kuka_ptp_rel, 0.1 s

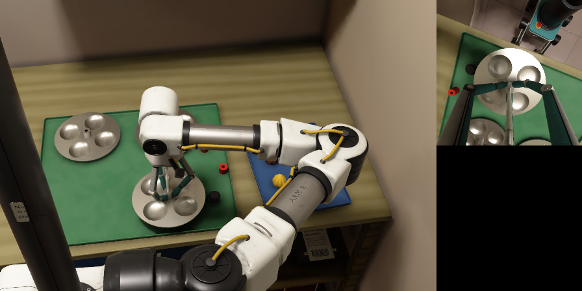R joints 87 48 -85 133 85 -93 0, 458 -130 65, 0 0 -100, 10 99 0, 15, tips 0 -13 199, 12 7 199, -13 8 199. Torso joints 293. Base. Camera -328 -182 1164, 64 -6 -76, -8 -100 1

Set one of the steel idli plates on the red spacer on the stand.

PTP_REL {A1 -0.07, A2 -0.01, A3 -0.03, A4 0.01, A5 -0.09, A6 0.03, A7 0.03}
GRIP(0.0)
